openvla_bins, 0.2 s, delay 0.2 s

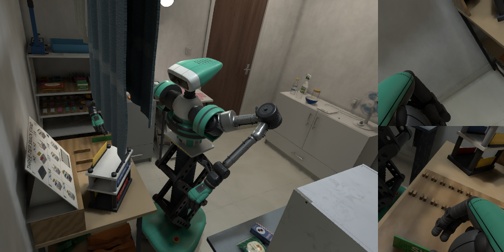R -601 46 1730, 19 83 52, 45 40 -80, 18, tips 15 30 125, 24 63 125, 6 63 125, -10 40 66, -21 39 59. L 16 369 1101, -14 88 46, 86 -12 49, 0, tips 21 -44 80, 18 -47 124, 6 -44 74, -10 -40 66, -22 -38 60. Base. Camera 1014, 13 -87 -47

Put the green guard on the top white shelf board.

127 135 132 129 129 129 49 128 128 128 128 128 128 128 128 128 128 128 128 128 128 128 128 128 128 128 128 128 0 128 128 128 128 128 128 128 128 128 128 128 128 128 128 128 128 128 128
